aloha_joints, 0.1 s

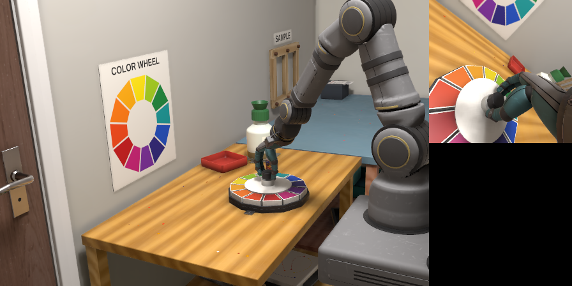R joints 12 13 -12 129 17 1 -13, 440 -162 68, -1 0 -100, 89 -46 -1, 41, tips 13 12 105, 18 66 106, 3 66 106. Torso joints 534. Base. Camera -119 1016 552, 50 -82 -29, -86 -51 -6
[0.213, 0.230, -0.216, 2.259, 0.297, 0.023, -0.224, 0.51, 0.013, 0.012, 0.105, 0.018, 0.066, 0.106, 0.003, 0.066, 0.106, 0.534, 0.000, 0.000, 0.000]

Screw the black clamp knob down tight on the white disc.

[0.815, 0.243, 0.363, 2.247, 0.284, 0.039, -0.445, 0.51, 0.013, 0.012, 0.105, 0.018, 0.065, 0.106, 0.003, 0.066, 0.105, 0.534, 0.000, 0.000, 0.000]
